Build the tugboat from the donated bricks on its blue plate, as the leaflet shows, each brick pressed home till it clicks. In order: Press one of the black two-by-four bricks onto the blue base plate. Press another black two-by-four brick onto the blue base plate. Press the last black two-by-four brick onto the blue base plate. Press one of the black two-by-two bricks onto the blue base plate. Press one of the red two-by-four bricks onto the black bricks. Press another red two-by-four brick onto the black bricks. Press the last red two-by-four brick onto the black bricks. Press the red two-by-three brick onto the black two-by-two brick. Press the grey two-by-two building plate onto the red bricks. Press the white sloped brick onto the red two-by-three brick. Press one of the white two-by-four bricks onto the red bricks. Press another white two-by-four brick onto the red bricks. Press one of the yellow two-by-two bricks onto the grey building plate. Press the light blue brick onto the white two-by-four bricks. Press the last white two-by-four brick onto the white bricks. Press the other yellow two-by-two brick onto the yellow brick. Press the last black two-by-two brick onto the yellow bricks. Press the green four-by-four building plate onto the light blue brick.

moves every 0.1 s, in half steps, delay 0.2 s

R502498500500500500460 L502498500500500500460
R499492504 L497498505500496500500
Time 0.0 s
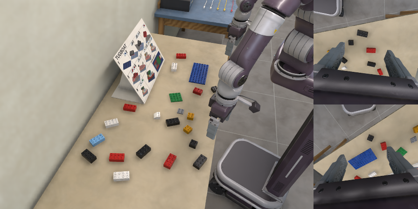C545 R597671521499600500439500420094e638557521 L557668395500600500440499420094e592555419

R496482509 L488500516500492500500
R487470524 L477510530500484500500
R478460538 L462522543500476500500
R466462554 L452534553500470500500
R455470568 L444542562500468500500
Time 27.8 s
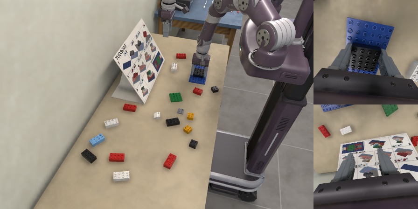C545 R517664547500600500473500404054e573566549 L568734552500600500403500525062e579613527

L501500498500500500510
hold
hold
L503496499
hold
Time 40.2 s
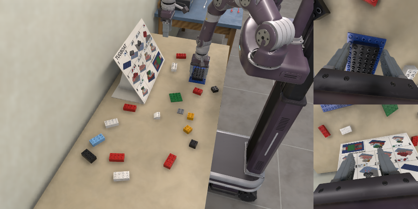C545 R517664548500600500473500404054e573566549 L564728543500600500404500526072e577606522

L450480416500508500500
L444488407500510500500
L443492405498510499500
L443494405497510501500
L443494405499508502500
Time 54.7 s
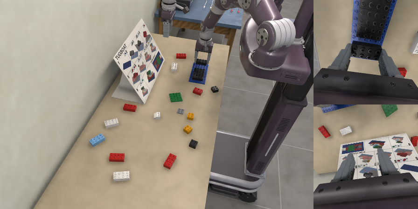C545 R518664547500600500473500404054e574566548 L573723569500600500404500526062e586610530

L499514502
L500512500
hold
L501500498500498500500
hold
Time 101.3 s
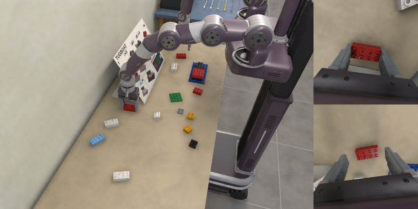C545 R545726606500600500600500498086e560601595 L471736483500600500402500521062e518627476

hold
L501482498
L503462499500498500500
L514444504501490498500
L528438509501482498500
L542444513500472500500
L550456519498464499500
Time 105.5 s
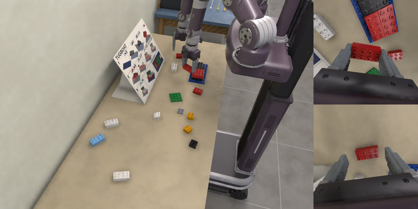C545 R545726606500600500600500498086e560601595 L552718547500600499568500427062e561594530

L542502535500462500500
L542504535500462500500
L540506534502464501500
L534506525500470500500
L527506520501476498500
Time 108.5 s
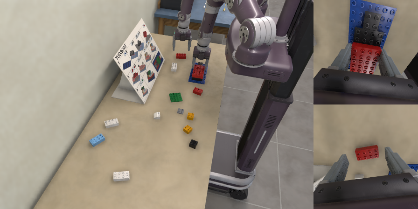C545 R545726606500600500600500498086e560601595 L569729562500600500597500475062e576606538

hold
hold
L501506498
L501512498
L501516498
L501520498
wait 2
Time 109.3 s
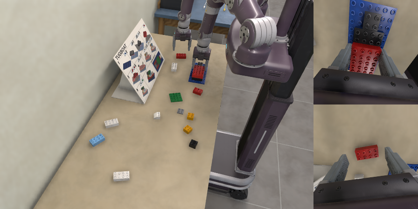C545 R545726606500600500600500498086e560601595 L569730562500600500597500475063e576607539

R502504494 L501510498
R501510488 L501506498
R502520487 L501504498
R502528487 L501500498
R501532491
R503532495
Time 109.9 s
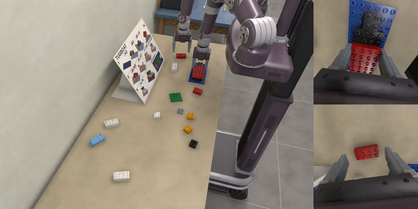C545 R545729604500600500600500498086e559604595 L569730562500600500597500475062e576607539

R502522497
R502510497502500501466 L502500497501500498510
R501502498
R501500498
hold
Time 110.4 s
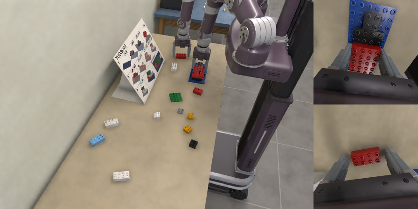C545 R545736603500600500600500498071e558610594 L569730562500600500597500475067e576607538

hold
hold
hold
L501480498
L499462497500502500500
L499452490500512500500
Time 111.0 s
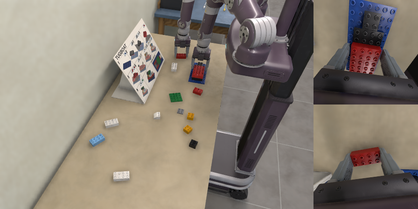C545 R545736603500600500600500498062e558611594 L569729561500600500597500475072e576607538

R501498498 L499452480500524500481
R501484498 L497462472500532500500
R502466497 L497472469498536499500
R507444490500502500500 L496480466497538501500
R517434478500504500500 L497486465499538502500
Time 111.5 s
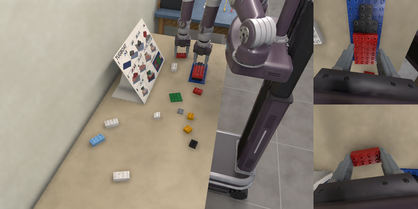C545 R545734603500600500600500498062e558609594 L569718557500600501590500457053e575596536

R535438454499508497500 L497488465500538500500
R553450432499514497500 L497490465500538500500
R562466421498516499500 L495492463500538500500
R570482417500516500500 L497494465500538500500
R570492417501516498500 L496496466498538499500
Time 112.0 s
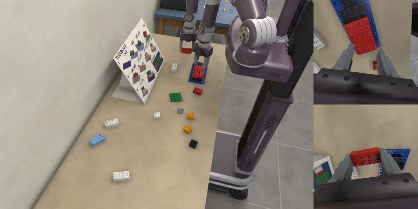C545 R553719592499600500600501490062e561594589 L567715548500600500569500428053e573590533

R565498421498516499500 L496498466498538499500
R553506434498514499500 L496500466500538500500
R540512450498510499500 L496500466500538500500
R525516469 L496502466500538500500
R512516486e475526498 L496504466500538500500
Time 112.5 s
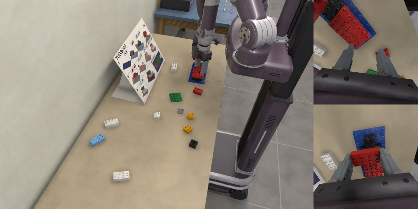C545 R569719573500600501597500477062e560592576 L566715539500600500539500408053e570588530

R504510493500502500500 L497506465500538500500
L496506466500538500500
L497508465500538500500
L498508467499538502500
L498512467499538502500
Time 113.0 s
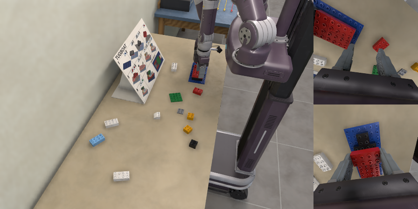C545 R571722570501600500597500475062e556597574 L565716530501600500503500400053e567589526

L496514466500538500500
L496518466500536500500
L497520469500534500500
L499524473500530500500
L500524478500524500500
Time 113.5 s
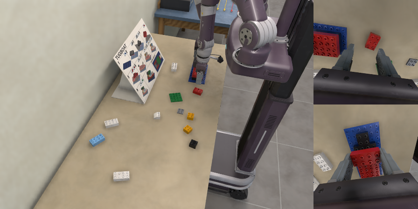C545 R571722570500600500597500475062e556597574 L563721521500600500465500406053e563594521

L500522486500516500500
L501518491499510502500
L501510496
hold
Le477502531
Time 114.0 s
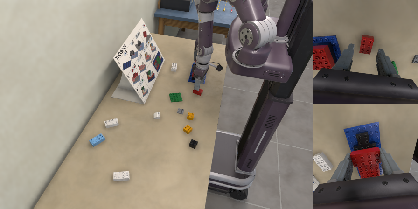C545 R572722570500600500597500475062e556597574 L563727518500600499452499412053e561600521

Le477502531
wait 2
R500502500499500502500
R499506502
R499510502
R501512498
R501514496
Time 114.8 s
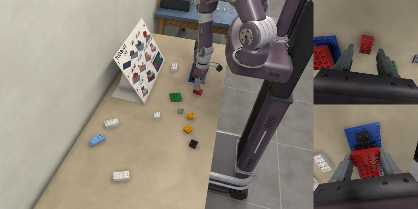C545 R571722570500600500597500475062e556597575 L563727518500600499452499412053e561600521

R501516496
R502516494
R501514496
R499510497
R501506498
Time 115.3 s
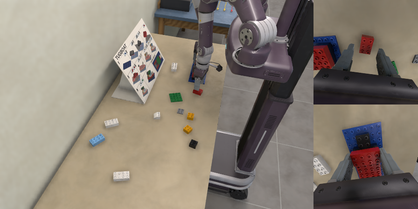C545 R571727570500600500597500475062e555602574 L563727518500600499452499412053e561600521

R501502498
R501502498
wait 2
R501498498501500503500
R503496499
R503494499
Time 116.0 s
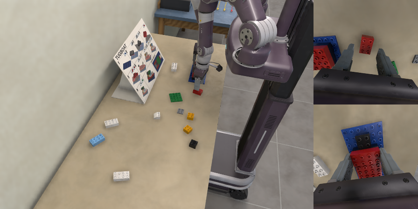C545 R571728570500600499597500475062e554604574 L563727518500600499452499412053e561600521

R501496498
R501502498
R501504498
R501502498
hold
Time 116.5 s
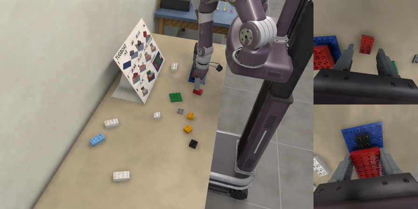C545 R571728570499600500597501475062e555604574 L563727518500600499452499412053e561600521

hold
R501506498
R501512498
R501516498
R501518498
hold
R501514498500500500500
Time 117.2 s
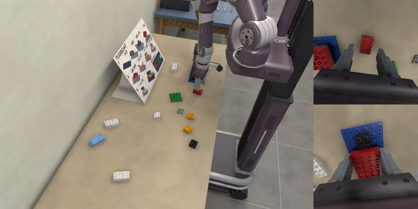C545 R571730570499600500597501475063e554605575 L563727518500600499452499412053e561600521

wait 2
R501510498 L501514498503500499500
R501506498 L499530497
R501502498 L499536497
R501500498 L501532498
L503522499
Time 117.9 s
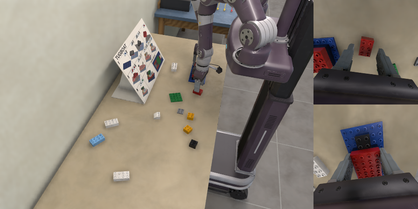C545 R571730570499600500597501475062e554605574 L563730517500600500453500412053e560604521

R503500499500500500510 L501510498500500500466
L501504498
R501498498
hold
hold
